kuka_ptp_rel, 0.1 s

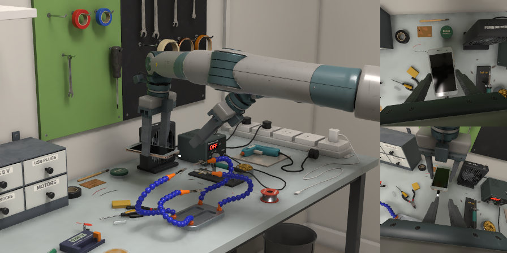R joints 76 -7 -77 84 33 -91 74, 704 206 171, 67 12 -73, 16 -99 -1, 30. L joints 95 19 -107 43 102 -79 31, 835 250 133, 9 1 -100, 13 -99 0, 77. Torso joints 638. Camera -403 1572 689, 62 -74 -26, -77 -64 1

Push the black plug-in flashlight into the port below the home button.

R: PTP_REL {A1 0.37, A2 1.24, A3 0.55, A4 2.82, A5 0.76, A6 -1.70, A7 0.57}
L: PTP_REL {A1 -1.02, A2 0.80, A3 0.29, A4 0.87, A5 -0.44, A6 0.76, A7 -5.14}
L: GRIP(67.2)
